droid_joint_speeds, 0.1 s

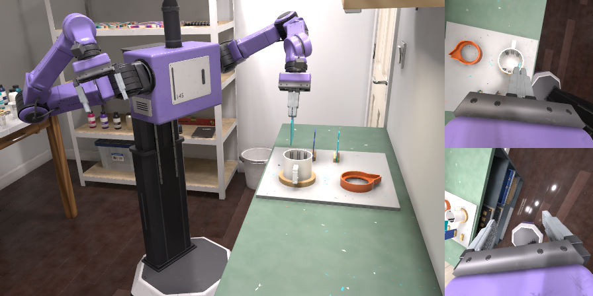R joints 114 127 121 142 -14 -137 -77, 241 -421 314, 43 -3 -90, -50 -84 -21, 94. L joints 122 32 65 97 102 65 -26, 543 33 221, 19 -40 -89, -89 -45 1, 2. Torso joints 753. Base. Camera 1182 -972 584, -64 68 -37, 74 67 -4

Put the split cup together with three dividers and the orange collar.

[-0.01, 0.00, 0.04, 0.01, 0.03, 0.00, 0.02, 0.00, -0.14, -0.19, 0.00, -0.17, -0.03, -0.08, 0.04, 1.00, 0.000, 0.000, 0.000, 0.00]
